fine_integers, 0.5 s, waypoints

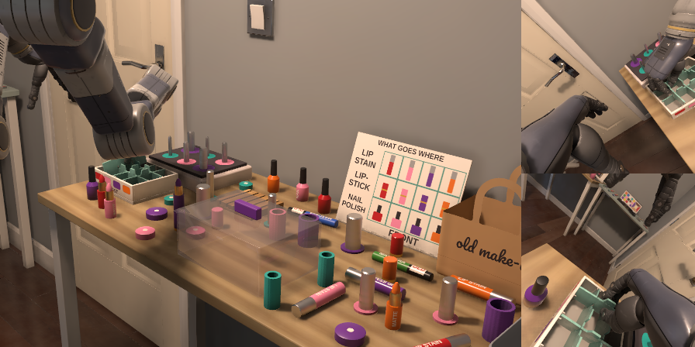R 465 215 66, 2 7 -100, -1 100 7, 0, tips 14 39 123, 24 54 126, 6 53 125, -10 43 56, -22 42 51. L 382 379 191, 0 0 -100, -100 0 0, 96, tips 15 12 123, 21 -106 124, 4 -106 125, -13 -107 122, -28 -104 102. Base. Camera -341 -1016 539, 68 65 -33, 70 -72 2
46537,21484,6594,-203,31162,1165,0,1433,3939,12345,2381,5398,12565,646,5302,12475,-979,4329,5572,-2198,4175,5115,38212,37868,19144,22202,-22207,-27,9600,1505,1198,12309,2111,-10565,12424,401,-10619,12530,-1255,-10690,12154,-2815,-10436,10223,0,0,0

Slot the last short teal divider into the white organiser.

46499,21379,6041,-203,31174,1093,810,1590,3595,12354,2323,5883,12558,663,5893,12482,-992,4268,5589,-2146,4133,5153,38213,37891,19166,22206,-22204,-29,9600,1503,1198,12309,2112,-10565,12424,401,-10619,12530,-1256,-10690,12154,-2816,-10436,10223,-6,2,2
